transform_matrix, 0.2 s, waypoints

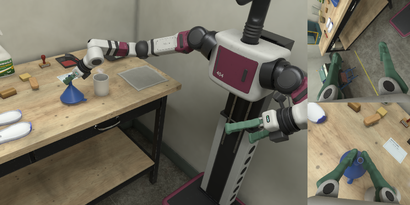R 537 -593 107, 45 -55 -71, -79 -61 -3, 8. L 384 237 300, 21 -67 -71, -80 30 -52, 100. Camera 970 494 792, -56 -60 -57, -77 64 7
right matrix: 0.420 -0.790 0.447 0.537 -0.571 -0.613 -0.546 -0.593 0.705 -0.026 -0.709 0.107; gripper: 0.008
left matrix: -0.559 -0.803 0.208 0.384 -0.676 0.296 -0.675 0.237 0.480 -0.518 -0.708 0.300; gripper: 0.100

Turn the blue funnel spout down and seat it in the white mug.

right matrix: 0.447 -0.766 0.461 0.536 -0.629 -0.636 -0.447 -0.577 0.636 -0.090 -0.766 0.129; gripper: 0.000
left matrix: -0.580 -0.795 0.179 0.402 -0.629 0.298 -0.718 0.200 0.517 -0.529 -0.673 0.282; gripper: 0.060
